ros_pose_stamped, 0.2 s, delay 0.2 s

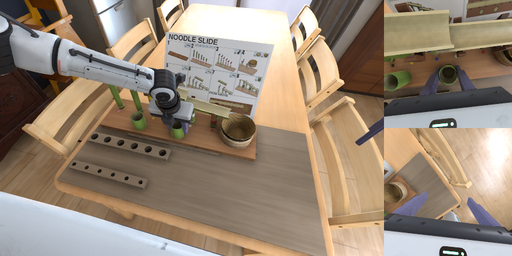R 389 -343 972, 0 0 -100, -72 -70 0, 128. L 518 167 768, 26 0 -97, -1 -100 0, 50. Base. Head 14 52. Camera 143 18 1281, 60 15 -79, 24 -97 0
right_pose: {position: {x: 0.3888, y: -0.3426, z: 0.9715}, orientation: {x: 0.922, y: -0.388, z: 0.001, w: 0.000}}
right_gripper: {position: 0.1280}
left_pose: {position: {x: 0.5179, y: 0.1671, z: 0.7676}, orientation: {x: 0.992, y: -0.007, z: 0.129, w: 0.001}}
left_gripper: {position: 0.0499}
base: {forward: 0.0000, left: 0.0000, turn_left: 0.000}
head: {pan: 0.246, tilt: 0.907}

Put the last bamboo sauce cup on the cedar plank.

right_pose: {position: {x: 0.3886, y: -0.3424, z: 0.9717}, orientation: {x: 0.922, y: -0.388, z: 0.001, w: 0.000}}
left_pose: {position: {x: 0.5179, y: 0.1671, z: 0.7626}, orientation: {x: 0.992, y: -0.007, z: 0.129, w: 0.002}}
left_gripper: {position: 0.0740}
base: {forward: -0.0002, left: 0.0000, turn_left: 0.000}
head: {pan: 0.247, tilt: 0.905}
